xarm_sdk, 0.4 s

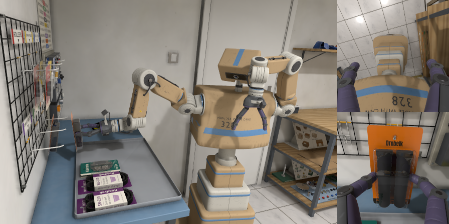R 162 -804 162, 21 -97 -10, -98 -21 0, 58, tips 0 -37 146, 0 38 146. L 281 -43 237, 0 0 -100, 0 -100 0, 126, tips 0 75 146, 0 -74 147. Base. Camera 1189 -556 566, -95 15 -28, 13 99 7
right.set_servo_cartesian([161.8, -803.8, 161.8, -179.5, -84.4, -78.5])
right.set_gripper_position(392)
right.move_thumb(0.0, -37.0, 145.6)
right.move_index(0.0, 37.8, 146.2)
left.set_servo_cartesian([280.9, -42.6, 237.3, -179.9, 0.1, 0.0])
left.set_gripper_position(850)
left.move_thumb(0.0, 74.6, 146.0)
left.move_index(0.0, -74.1, 146.5)
base.move(0.0, 0.0, 0.0)

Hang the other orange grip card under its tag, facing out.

right.set_servo_cartesian([161.3, -806.5, 163.7, -179.7, -84.7, -78.5])
right.set_gripper_position(294)
right.move_thumb(0.0, -11.9, 139.6)
right.move_index(0.0, 0.7, 135.2)
left.set_servo_cartesian([281.2, -42.3, 237.5, -179.8, 0.0, 0.0])
